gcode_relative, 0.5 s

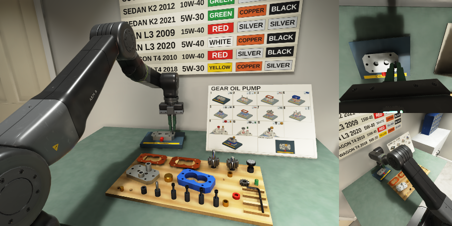R 767 -91 77, -1 1 -100, 9 -100 -1, 6. Base. Camera -94 -308 410, 93 25 -28, 24 -97 -5

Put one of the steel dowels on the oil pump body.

G91 G1 X-0.5 Y-0.3 Z-2.1 A0.2 B-0.2 C0.0 S20.5
